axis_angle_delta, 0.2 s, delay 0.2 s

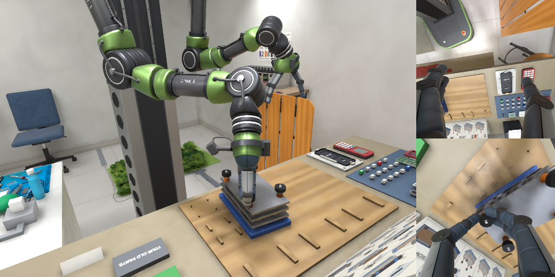R 559 -122 104, 0 0 -100, -65 76 0, 14, tips 0 -18 144, 12 7 144, -12 20 146. L 370 319 222, 0 1 -100, 44 90 0, 126, tips 0 75 145, 12 -74 147, -12 -74 147. Base. Camera 857 -472 429, -71 60 -37, 66 75 -7

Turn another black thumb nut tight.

right position: -0.4 0.7 3.7; rotation: 0.04 -0.21 -0.98 2.0; gripper: 3.6; thumb: 0.0 -1.0 0.0; index: 0.0 1.9 0.2; middle: 0.0 0.6 0.0
left position: 0.1 0.2 -0.1; rotation: -0.83 0.56 -0.03 0.1
base: 0.0 0.0 0.1
